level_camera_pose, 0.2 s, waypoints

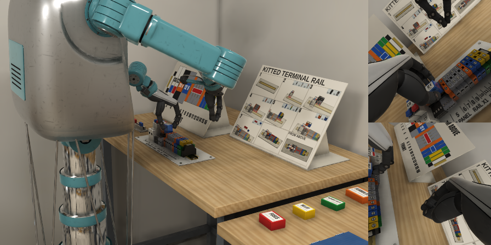R 98 456 1671, 0 100 0, 34 0 94, 0, tips 12 42 123, 22 48 125, 4 50 126. L -57 506 1742, 5 100 -6, -90 2 -43, 26, tips 15 -26 124, 21 -67 125, 4 -68 125. Base. Camera 1402, 0 27 96, 100 0 0
R525614668500600500534500594000t500500500i500500500m500500500 L486626686505600494410502457026t500500500i500500500m500500500 B500500500

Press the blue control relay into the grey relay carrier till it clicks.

Rt501501499i500502501m500500499 L486623686503600496412501453025t500499500i500502500m500502500
